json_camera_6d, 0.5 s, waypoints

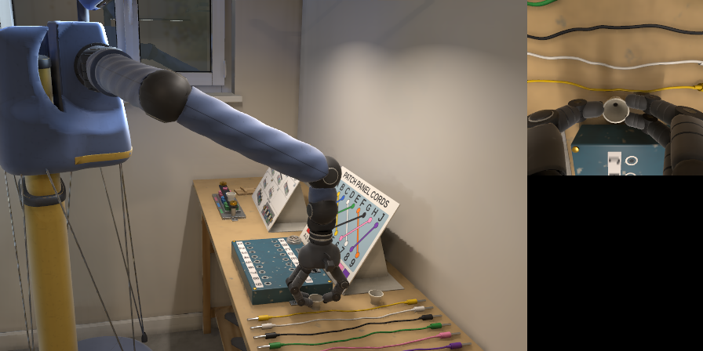R 141 340 1340, -3 96 27, -98 2 -18, 30, tips 0 -28 158, 15 24 160, -15 25 160. Base. Camera 1566, 2 -96 -27
{"arm": {"position": [0.141, 0.340, 1.340], "rotation": [0.178, 0.270, -0.946, -0.984, 0.019, -0.179], "gripper": 0.030, "thumb": [0.000, -0.028, 0.158], "index": [0.015, 0.024, 0.160], "middle": [-0.015, 0.025, 0.160]}, "base": [0.000, 0.000, 0.000]}

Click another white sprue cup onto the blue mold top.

{"arm": {"position": [0.135, 0.286, 1.340], "rotation": [0.179, 0.270, -0.946, -0.983, 0.022, -0.180], "gripper": 0.015, "thumb": [0.000, -0.020, 0.156], "index": [0.015, 0.016, 0.157], "middle": [-0.015, 0.018, 0.158]}, "base": [0.000, 0.000, 0.000]}
